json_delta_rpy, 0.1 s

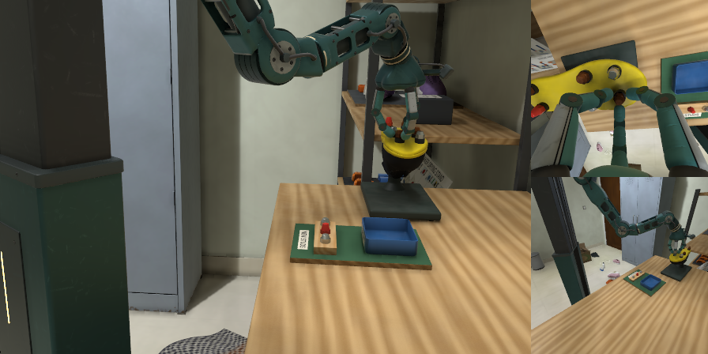R 619 -106 1008, 12 -2 -99, -99 5 -12, 23, tips 0 -20 152, 18 10 152, -17 10 153. Base. Camera -434 -690 1207, 71 66 -25, 68 -73 1

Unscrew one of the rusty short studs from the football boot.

{"arm": {"position": {"x": -0.3, "y": 0.4, "z": -0.8}, "grip": 0.12, "thumb": {"thumb_x": 0.0, "thumb_y": 4.1, "thumb_z": 1.0}, "index": {"index_x": -4.0, "index_y": -2.3, "index_z": 0.0}, "middle": {"middle_x": 4.7, "middle_y": -3.2, "middle_z": 0.0}}}
